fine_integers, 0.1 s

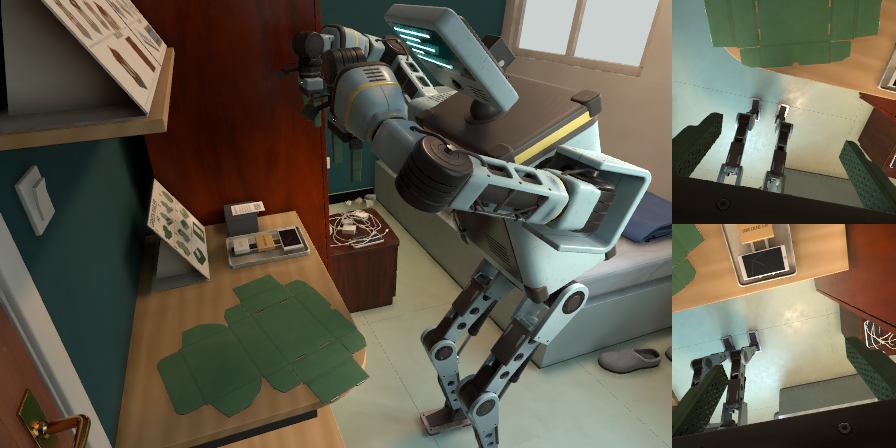R 394 -454 1176, 0 0 -100, 0 -100 0, 110. L 430 -29 1177, 0 0 -100, 0 -100 0, 110. Base. Camera 709 795 1517, -25 -84 -49, -95 31 -3
39416,-45405,117610,31415,-3,-4,11000,43050,-2913,117667,31381,2,8,11000,0,0,0

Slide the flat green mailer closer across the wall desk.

39452,-45460,117566,31452,-71,74,11000,43048,-2909,117673,31381,1,9,11000,-4,13,3
